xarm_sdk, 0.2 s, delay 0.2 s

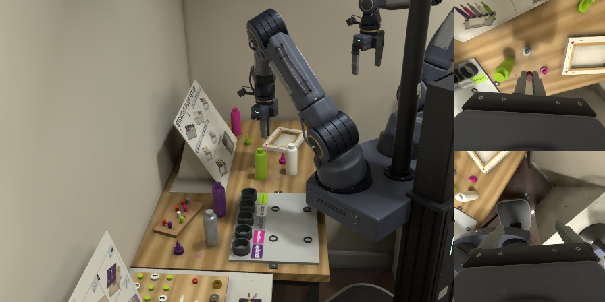R 301 -241 332, 0 0 -100, 0 -100 0, 110. L 450 103 138, 0 1 -100, 33 -95 -1, 12. Base. Camera -768 1168 951, 71 -52 -48, -61 -79 -6
right.set_servo_cartesian([301.2, -240.5, 331.8, 179.9, 0.1, -0.1])
right.set_gripper_position(850)
left.set_servo_cartesian([450.3, 102.9, 137.7, -179.4, 0.1, 19.1])
left.set_gripper_position(95)
base.move(0.0, 0.0, 0.0)

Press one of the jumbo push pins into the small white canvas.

right.set_servo_cartesian([301.3, -240.8, 331.7, 180.0, 0.0, -0.1])
left.set_servo_cartesian([459.2, 7.0, 91.5, -179.7, -0.3, 16.4])
left.set_gripper_position(0)
base.move(0.1, 0.0, 0.0)
